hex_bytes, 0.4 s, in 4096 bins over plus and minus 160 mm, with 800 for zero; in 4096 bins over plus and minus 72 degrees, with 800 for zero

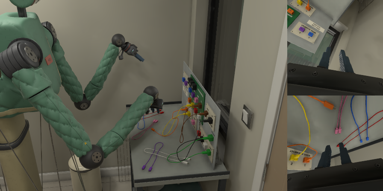R 60 868 1567, 15 84 52, -96 0 28, 23. L -28 616 1843, 71 69 15, -40 20 90, 24. Base. Camera 983, -1 44 90, 100 2 0

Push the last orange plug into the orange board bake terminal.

9A787D723638807540CB57FF7FF805800800800C70800800800
